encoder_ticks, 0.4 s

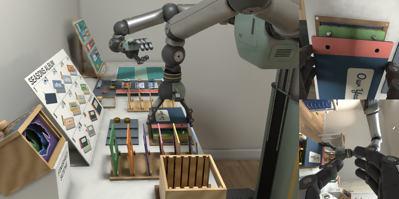R joints 89 33 -106 63 -58 96 17, 531 -92 229, -55 84 -1, -1 0 100, 20, tips 0 -20 145, 23 18 146, 0 18 147, -23 18 147. L joints 113 42 -125 117 -65 6 -20, 469 221 52, 0 0 -100, 100 -3 0, 123, tips 0 75 145, 23 -66 146, 0 -67 147, -23 -67 147. Torso joints 725. Base. Camera 628 1124 471, -9 -93 -35, -100 9 1
3066,2424,846,2770,1388,3146,2237,20,0,-20,145,23,18,146,0,18,147,-23,18,147,3332,2522,629,3381,1303,2119,1818,123,0,75,145,23,-66,146,0,-67,147,-23,-67,147,725,0,0,2048

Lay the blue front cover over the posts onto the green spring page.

3066,2424,846,2770,1388,3145,2237,20,0,-20,145,23,18,146,0,18,147,-23,18,147,3334,2548,623,3387,1308,2109,1800,109,0,61,149,23,-60,148,0,-58,149,-23,-59,148,725,0,0,2048
